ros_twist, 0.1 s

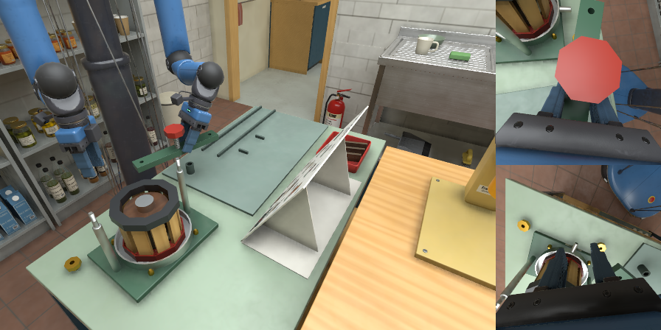R 462 -196 978, 8 0 -100, -81 58 -6, 40. L 449 56 943, 4 -52 -85, -100 -7 0, 40. Base. Camera 1174 -204 1420, -66 45 -60, 57 82 -1

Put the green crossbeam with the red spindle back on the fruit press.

right_twist: {linear: {x: 0.000, y: 0.000, z: 0.000}, angular: {x: 0.00, y: 0.00, z: 0.00}}
right_gripper: {position: 0.040}
left_twist: {linear: {x: 0.117, y: -0.136, z: 0.147}, angular: {x: 0.05, y: 0.01, z: 0.17}}
left_gripper: {position: 0.020}
cmd_vel: {linear: {x: 0.000, y: 0.000}, angular: {z: 0.00}}
